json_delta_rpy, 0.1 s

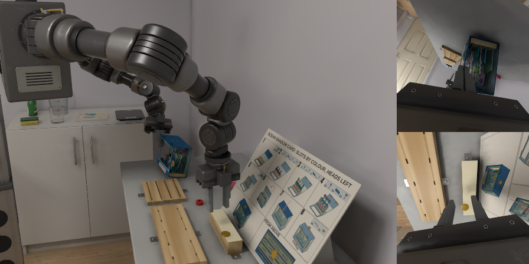R 424 -539 103, 5 1 -100, 100 -5 5, 38. L 493 20 96, -21 -80 -56, 97 -12 -19, 1. Base. Camera -68 -1323 602, 46 84 -30, 88 -48 1

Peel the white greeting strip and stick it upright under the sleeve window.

{"right": {"position": {"x": -1.3, "y": -13.9, "z": -10.0}, "rotation": {"roll": 0.1, "pitch": 0.8, "yaw": -0.5}}, "left": {"position": {"x": -2.4, "y": 1.4, "z": -3.3}, "rotation": {"roll": -0.5, "pitch": -2.6, "yaw": -1.5}, "grip": 0.00}}
